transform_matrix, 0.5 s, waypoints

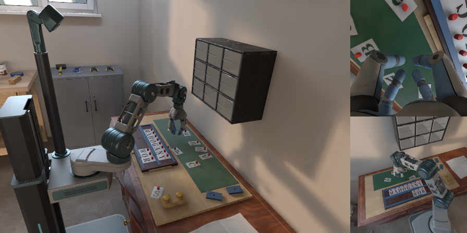R 599 156 80, 0 -1 -100, -25 97 -1, 27, tips 0 -23 157, 23 0 158, 0 23 157, -23 0 158. Base. Camera 91 -989 775, 36 83 -43, 93 -37 4
matrix: -0.969 -0.247 -0.004 0.599 -0.247 0.969 -0.009 0.156 0.006 -0.008 -1.000 0.080; gripper: 0.027; thumb: 0.000 -0.023 0.157; index: 0.023 0.000 0.158; middle: 0.000 0.023 0.157; ring: -0.023 0.000 0.158
base: 0.000 0.000 0.000

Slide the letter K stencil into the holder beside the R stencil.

matrix: -0.798 -0.603 0.004 0.688 -0.603 0.798 0.000 0.227 -0.004 -0.003 -1.000 0.071
